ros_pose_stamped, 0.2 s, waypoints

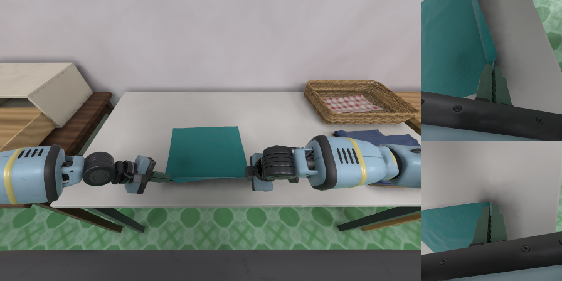R 443 -149 31, 29 8 -95, -96 3 -29, 2. L 438 164 37, 22 -65 -73, -73 39 -57, 2. Base. Head 0 50. Camera 192 0 544, 64 0 -77, 0 -100 0
right_pose: {position: {x: 0.4432, y: -0.1488, z: 0.0314}, orientation: {x: -0.692, y: 0.705, z: -0.073, w: 0.134}}
right_gripper: {position: 0.0020}
left_pose: {position: {x: 0.4381, y: 0.1640, z: 0.0370}, orientation: {x: 0.413, y: -0.833, z: 0.366, w: 0.051}}
left_gripper: {position: 0.0019}
base: {forward: 0.0000, left: 0.0000, turn_left: 0.000}
head: {pan: -0.002, tilt: 0.872}

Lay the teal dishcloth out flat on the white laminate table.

right_pose: {position: {x: 0.4336, y: -0.1487, z: 0.0259}, orientation: {x: -0.692, y: 0.705, z: -0.075, w: 0.136}}
right_gripper: {position: 0.0000}
left_pose: {position: {x: 0.4286, y: 0.1643, z: 0.0304}, orientation: {x: 0.407, y: -0.838, z: 0.361, w: 0.041}}
left_gripper: {position: 0.0000}
base: {forward: 0.0000, left: 0.0001, turn_left: 0.000}
